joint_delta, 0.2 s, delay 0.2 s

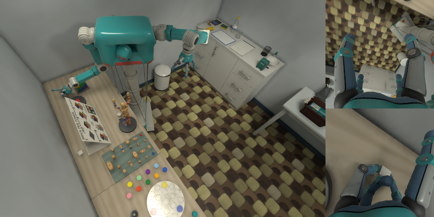R joints -8 -11 69 90 -16 -33 116, 85 -659 28, 5 -72 -70, -100 -7 0, 26, tips 0 -8 122, 98 0 106, 0 31 128, 17 0 79. L joints 87 74 -51 95 -73 115 -46, 431 351 599, 0 0 -100, -1 -100 0, 126, tips 0 73 123, 73 0 123, 0 -73 123, -73 0 123. Torso joints 645. Base. Camera 1167 39 1321, -52 15 -84, 17 98 7

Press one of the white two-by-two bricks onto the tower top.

R471508466572541402491485t500510494i500500500m500485496r500500500 L501499500499500501501500 B500500500
